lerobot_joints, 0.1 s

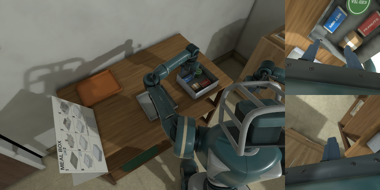R joints 94 39 -82 106 -84 99 -111, 431 -137 138, 0 0 -100, 0 100 0, 0. L joints 93 37 -88 79 -88 95 23, 542 213 107, -1 1 -100, -34 -94 0, 62. Torso joints 302. Base. Camera -266 270 1075, 52 17 -83, 20 -98 -8
{"right_j1.pos": 94.0, "right_j2.pos": 38.5, "right_j3.pos": -82.2, "right_j4.pos": 106.4, "right_j5.pos": -84.2, "right_j6.pos": 98.7, "right_j7.pos": -111.5, "right_grip.pos": 0, "left_j1.pos": 93.5, "left_j2.pos": 36.9, "left_j3.pos": -88.5, "left_j4.pos": 79.2, "left_j5.pos": -87.9, "left_j6.pos": 94.5, "left_j7.pos": 22.9, "left_grip.pos": 57, "t1.pos": 301.5, "forward.pos": 0.0, "left.pos": 0.0, "turn_left.pos": 0.0}

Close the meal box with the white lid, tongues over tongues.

{"right_j1.pos": 94.0, "right_j2.pos": 38.5, "right_j3.pos": -82.2, "right_j4.pos": 106.4, "right_j5.pos": -84.2, "right_j6.pos": 98.7, "right_j7.pos": -111.5, "right_grip.pos": 0, "left_j1.pos": 93.5, "left_j2.pos": 36.8, "left_j3.pos": -88.5, "left_j4.pos": 79.1, "left_j5.pos": -87.9, "left_j6.pos": 94.6, "left_j7.pos": 22.8, "left_grip.pos": 57, "t1.pos": 301.6, "forward.pos": 24.9, "left.pos": -33.1, "turn_left.pos": 5.1}
